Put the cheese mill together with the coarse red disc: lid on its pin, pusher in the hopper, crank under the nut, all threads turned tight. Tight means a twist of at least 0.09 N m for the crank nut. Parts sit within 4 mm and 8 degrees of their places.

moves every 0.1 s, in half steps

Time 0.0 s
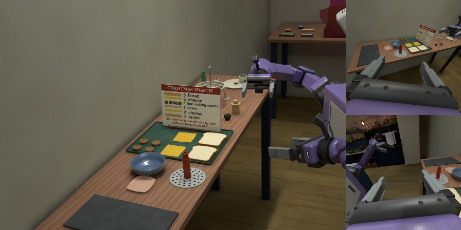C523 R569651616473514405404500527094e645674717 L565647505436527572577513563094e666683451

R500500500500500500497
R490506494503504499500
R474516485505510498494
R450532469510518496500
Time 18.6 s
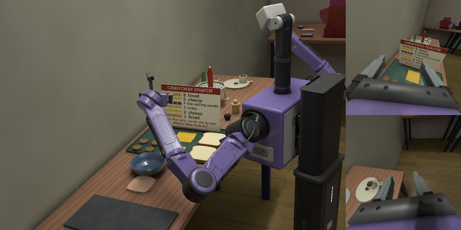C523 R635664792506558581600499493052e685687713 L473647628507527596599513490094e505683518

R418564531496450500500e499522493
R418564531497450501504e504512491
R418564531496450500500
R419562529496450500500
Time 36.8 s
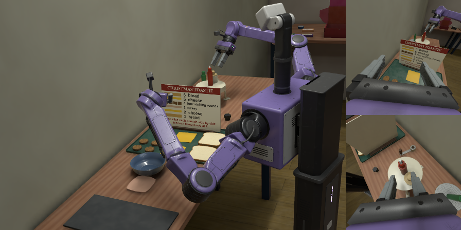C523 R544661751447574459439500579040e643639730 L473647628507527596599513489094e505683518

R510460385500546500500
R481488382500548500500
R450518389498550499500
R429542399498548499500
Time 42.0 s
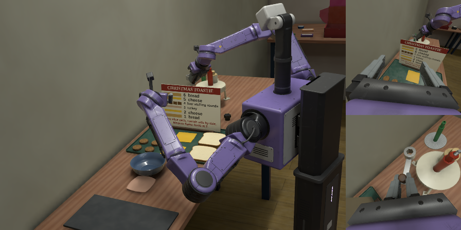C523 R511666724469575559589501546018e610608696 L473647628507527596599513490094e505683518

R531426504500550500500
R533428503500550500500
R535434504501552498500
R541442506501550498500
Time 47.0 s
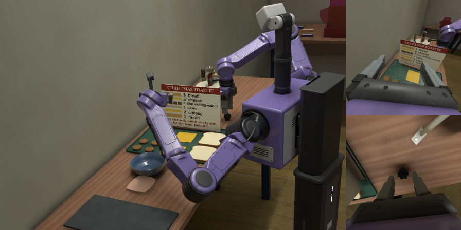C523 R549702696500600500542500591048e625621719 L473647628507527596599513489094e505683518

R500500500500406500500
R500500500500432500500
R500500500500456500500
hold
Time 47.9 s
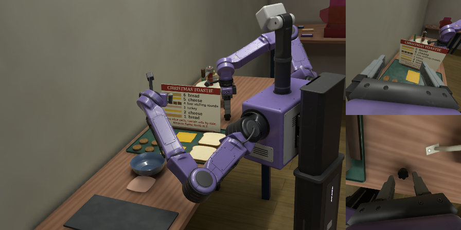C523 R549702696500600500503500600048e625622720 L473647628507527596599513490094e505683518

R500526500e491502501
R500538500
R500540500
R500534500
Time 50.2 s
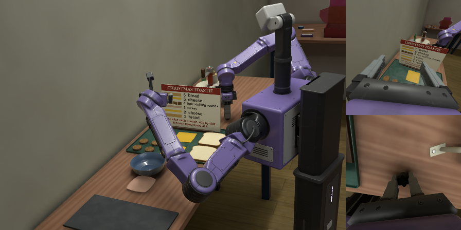C523 R548707696500600500503500600029e623624721 L473647628507527596599513489094e505683518

R496416535500472500500
R495408550500460500500
R494404556500454500500
R495404560501452498500
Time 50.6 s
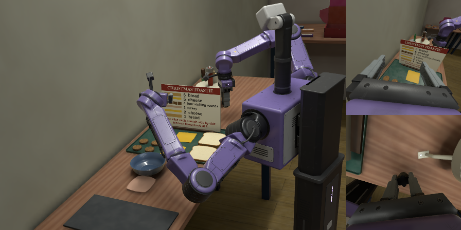C523 R548695702500600500488500599029e628622720 L473647627507527596599513489094e505683518

R491404563501452498500
R488406566501452498500
R487406568500452500500
R484408571500452500500
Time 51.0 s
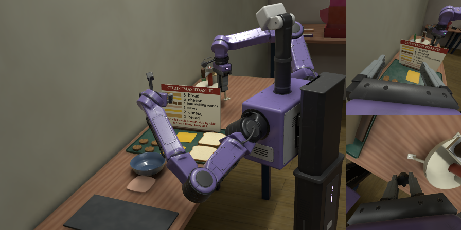C523 R546678713500600500458500591029e630619718 L473647627507527596599513490094e505683518

R481410572500452500500
R479414573500452500500
R477420573502450501500
R475426576502450501500
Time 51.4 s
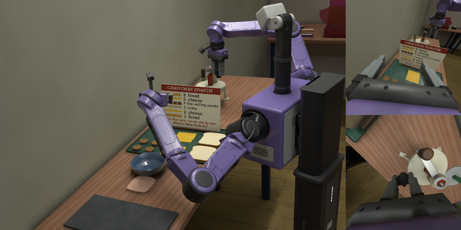C523 R543663725500600499436501576029e625617715 L473647628507527596599513490094e505683518

R471434581502450501500
R468446582500452500500
R465460581500456500500
R467476569502464501500
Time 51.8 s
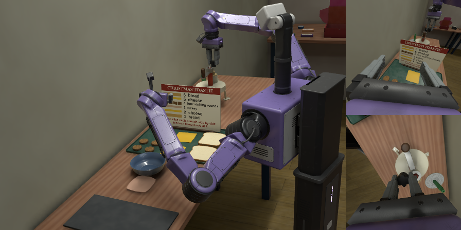C523 R538654738500600499417501556029e615617713 L473647627507527596599513490094e505683518

R474488554502472501500
R484496533
hold
R498500506
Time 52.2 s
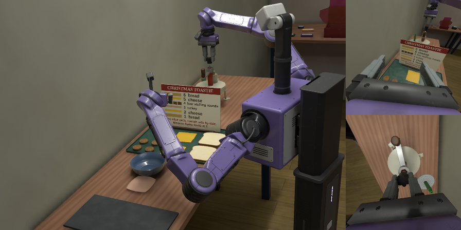C523 R534652745500600500411500546029e608619712 L473647628507527596599513490094e505683518

hold
hold
hold
R500510500
R500520500
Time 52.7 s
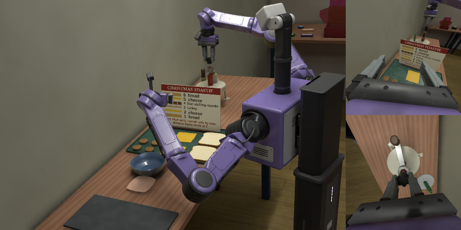C523 R534653746500600500411500546029e608619712 L473647627507527596599513490094e505683518

R500524500
R500522500
R500518500
R500516500
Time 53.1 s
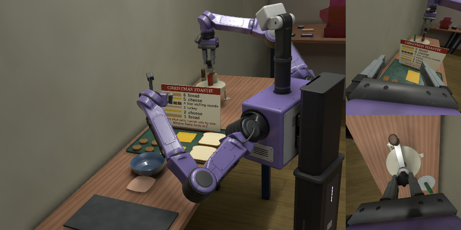C523 R534656746500600500411500546029e609620713 L473647628507527596599513489094e505683518

R500512500
hold
hold
hold
R500502500500520500500
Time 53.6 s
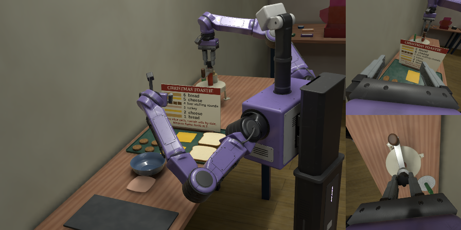C523 R534657746500600500411500546029e610620714 L473647627507527596599513489094e505683518

R500502500500546500500
R500502500500582500500
R500502500500610500500
R500502500500628500500e497494492
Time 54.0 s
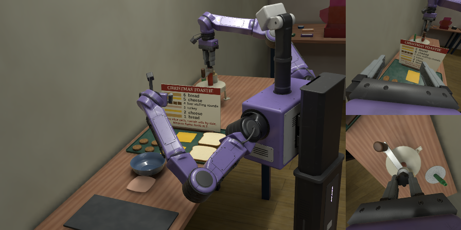C523 R534657746500600500440500580029e610620714 L473647627507527596599513490094e505683518

R500502500500634500500
R500502500500638500500
R500502500500638500500
R500502500500638500500
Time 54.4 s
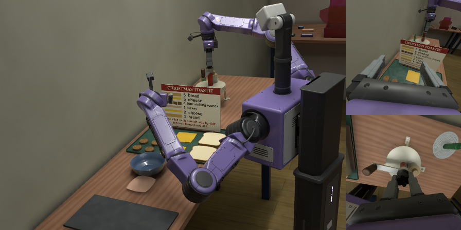C523 R534657746500600500513500599029e609619713 L473647627507527596599513490094e505683518

R500502500500638500500
R500502500500638500500
R500502500500638500500
R500502500500638500500
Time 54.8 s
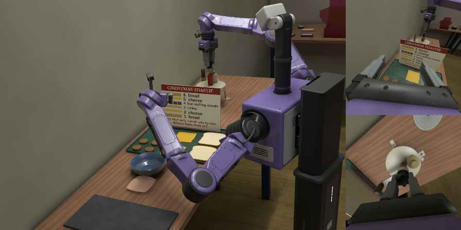C523 R534657746500600500579500561029e609619712 L473647627507527596599513490094e505683518

R500502500500638500500e497492490
R500502500500638500500
R500502500500638500500
R500502500500636500500
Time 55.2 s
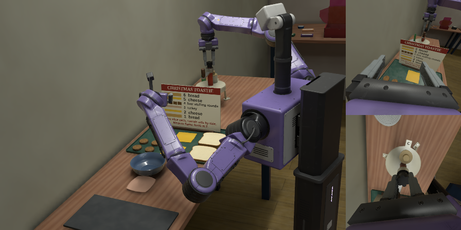C523 R534657746500600500599500488029e609618711 L473647627507527596599513490094e505683518

R500502500500636500500
R500502500500638500500
R500502500500638500500
R500502500500638500500
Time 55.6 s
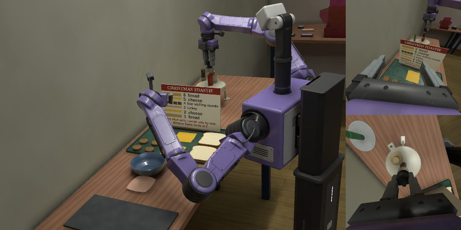C523 R534658746500600500563500422029e608617710 L473647627507527596599513490094e505683518

R500502500500638500500
R500502500500638500500e495492487
R500502500500638500500
R500502500500636500500
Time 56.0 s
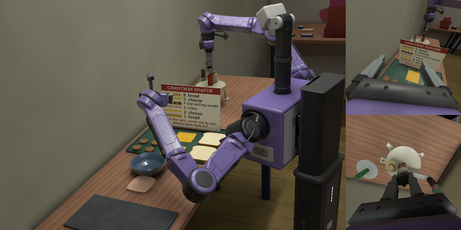C523 R534658746500600500490500400029e608616708 L473647627507527596599513490094e505683518

R500502500500634500500
R500502500500622500500
R500502500500604500500
R500502500500574500500
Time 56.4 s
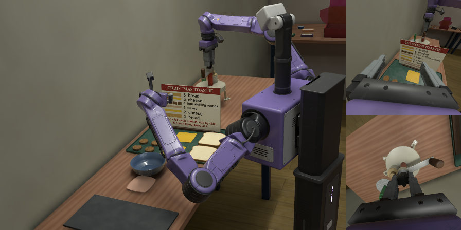C523 R534658746500600500431500428029e607615707 L473647627507527596599513490094e505683518

R500502500500548500513
R500502500500526500500
hold
hold
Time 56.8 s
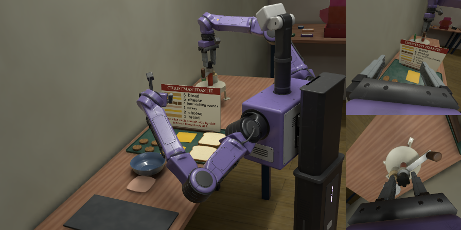C523 R534658746500600500420500440042e607615706 L473647628507527596599513490094e505683518

hold
hold
R500500500500478500500
R500500500500452500500
R500500500500414500500
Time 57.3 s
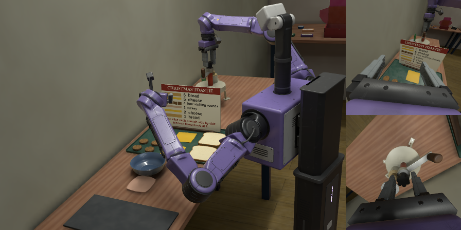C523 R534658746500600500426500432042e607615707 L473647627507527596599513490094e505683518

R500500500500386500500
R501500503500368500500
R500500500500360500500
R500500500500356500500
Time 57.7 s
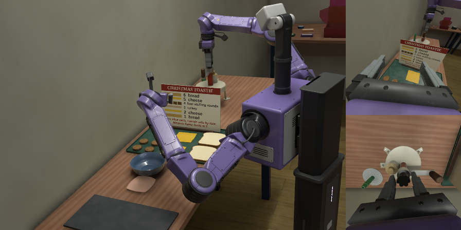C523 R534658746500600500475500403042e608616709 L473647627507527596599513489094e505683518

R500500500500356500500e500502504
R500500500500356500500
R500500500500356500500
R500500500500356500500
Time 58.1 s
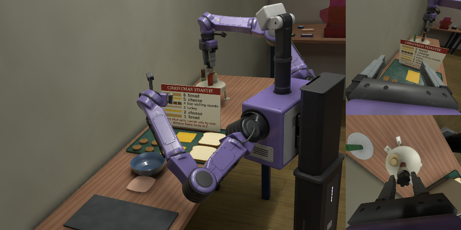C523 R534658746500600500562500421042e608617710 L473647627507527596599513490094e505683518

R500500500500356500500
R502500501500356500500
R502500501500356500500
R500500500500356500500
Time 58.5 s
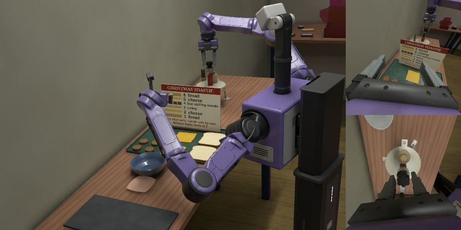C523 R534658746500600500600500491042e609618711 L473647628507527596599513489094e505683518

R500500500500356500500
R500500500500356500500
R500500500500356500500
R500500500500356500500
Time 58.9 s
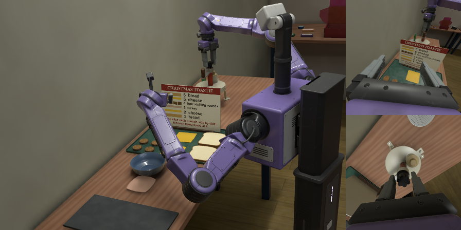C523 R534658746500600500575500566042e609619712 L473647628507527596599513490094e505683518

R500500500500356500500
R500500500500356500500
R500500500500356500500
R500500500500356500500
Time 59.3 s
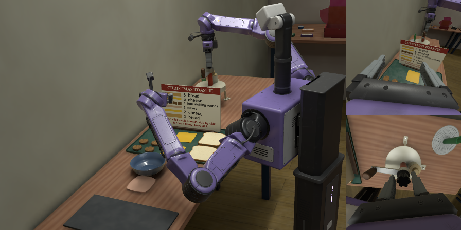C523 R534658746500600500514500599042e610620713 L473647628507527596599513490094e505683518

R502500501500356500500
R500500500498356499500e500500500
R500498500498356499500
R500500500500358500500
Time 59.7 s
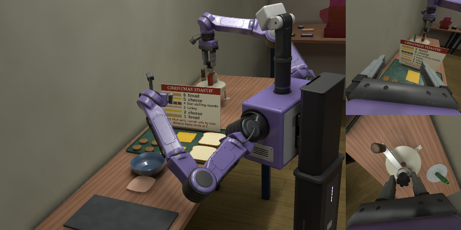C523 R534658746500600500430500571042e610620714 L473647628507527596599513489094e505683518

R500500500500360500500
R500500500500374500500
R502500501500392500500
R500500500500422500500
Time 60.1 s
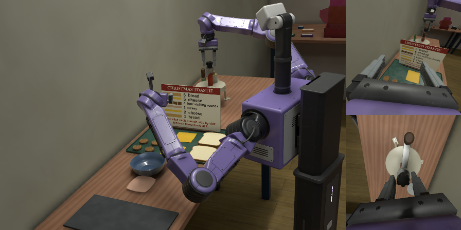C523 R534658746500600500400500506042e610620714 L473647628507527596599513489094e505683518

R500500500500448500500
R500500500500472500500
hold
hold
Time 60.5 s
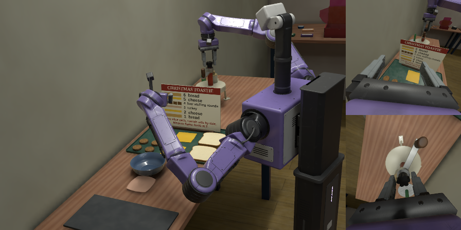C523 R534658746500600500401500483042e610621715 L473647628507527596599513490094e505683518

R500500500500500500460
R500500500500500500460
R500500500500500500467
hold
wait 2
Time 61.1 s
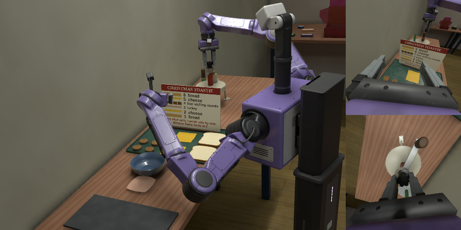C523 R534658746500600500402500483032e610621715 L473647628507527596599513490094e505683518

R500500500500524500500
R500500500500550500500
R500500500500586500500
R500500500500614500500
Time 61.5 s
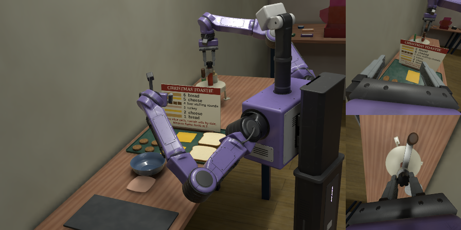C523 R534658746500600500401500513032e610621715 L473647628507527596599513489094e505683518

R500500500500634500500e497496492
R500500500500642500500
R500500500500644500500
R500500500500644500500
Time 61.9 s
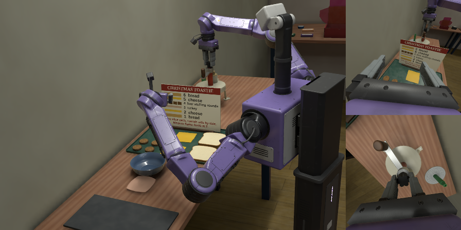C523 R534658746500600500440500580032e610620714 L473647627507527596599513489094e505683518

R498500499500646500500
R498500499500646500500
R498500499500646500500
R500500500500644500500
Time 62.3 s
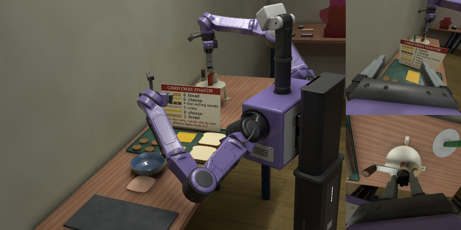C523 R534658746500600500517500598032e609620713 L473647628507527596599513489094e505683518

R499500502500644500500e499492491
R499500502502644501500
R499500502502646501500
R499500502500646500500
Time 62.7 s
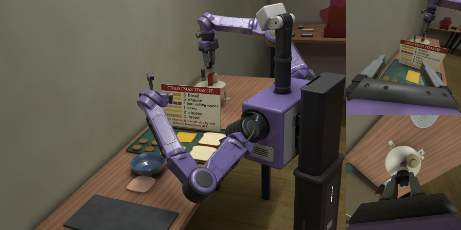C523 R534658745500600500584500555032e609619712 L473647627507527596599513490094e505683518

R499500502500646500500
R499500502502646501500
R499500502502646501500
R499500502502646501500
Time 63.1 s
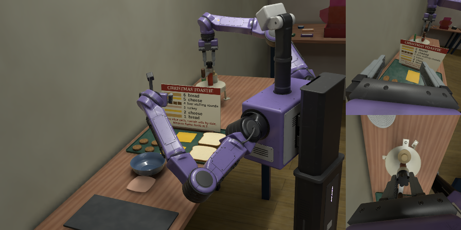C523 R534658745500600500599500486032e609618711 L473647627507527596599513490094e505683518

R499500502500644500500
R499500502500644500500e495492487
R499500502500644500500
R501500503501646498500
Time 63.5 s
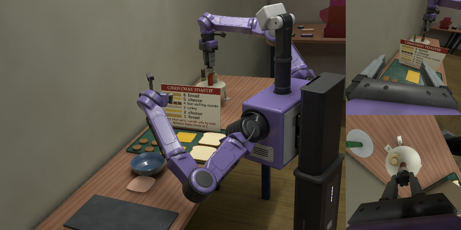C523 R534658745500600500549500413032e608617710 L473647627507527596599513490094e505683518

R502500501501646498500
R502500501501646498500
R502500501500646500500
R502500501500642500500
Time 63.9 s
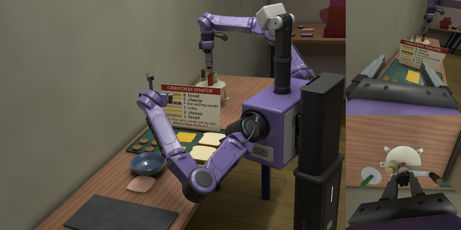C523 R534658746500600500470500405032e608616708 L473647628507527596599513490094e505683518

R500500500500628500500
R500500500501608498500
R500500500500580500500
R500500500500552500511
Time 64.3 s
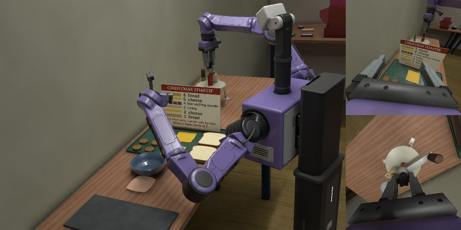C523 R534658746500600500422500438032e607615707 L473647628507527596599513489094e505683518

R500500500500528500500
hold
hold
hold
hold
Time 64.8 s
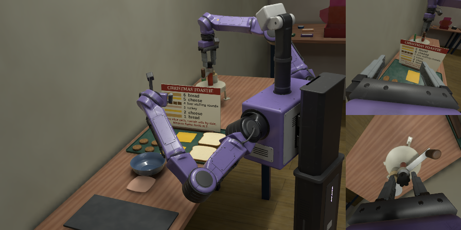C523 R534658746500600500417500444043e607615707 L473647628507527596599513489094e505683518

R501500498500478500500
R500500500500452500500
R502500501500414500500
R502500501500386500500
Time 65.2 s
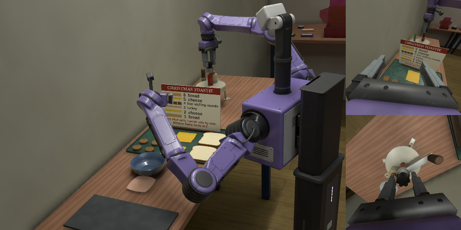C523 R534658746500600500431500428043e608615707 L473647627507527596599513490094e505683518

R500500500500368500500
R500500500501360498500
R500500500501358498500e498504504
R500500500501356498500
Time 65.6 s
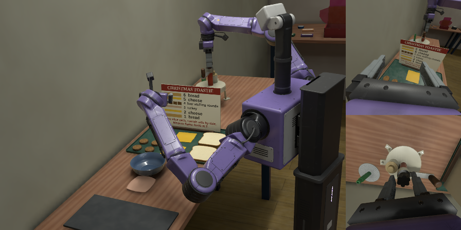C523 R534658746500600500490500401043e608617709 L473647628507527596599513490094e505683518

R500500500500356500500
R500498500500356500500
R502500501500356500500
R502500501500356500500
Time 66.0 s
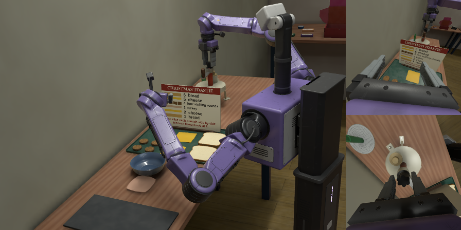C523 R534658746500600500573500431043e609617710 L473647628507527596599513490094e505683518

R500500500500356500500
R500500500500356500500
R500500500500356500500
R500500500500356500500
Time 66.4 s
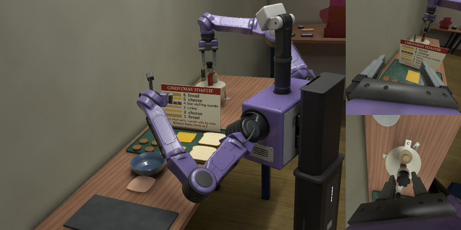C523 R534658746500600500600500495043e609619712 L473647628507527596599513490094e505683518

R500500500500358500500
R500500500500358500500
R500500500500356500500
R500500500500356500500
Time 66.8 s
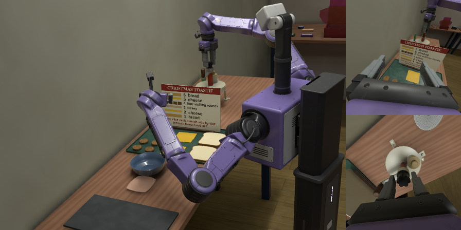C523 R534658746500600500565500576043e610619713 L473647628507527596599513489094e505683518

R500500500500356500500
R500500500500356500500e500498500
R502500501500356500500
R500498500500356500500
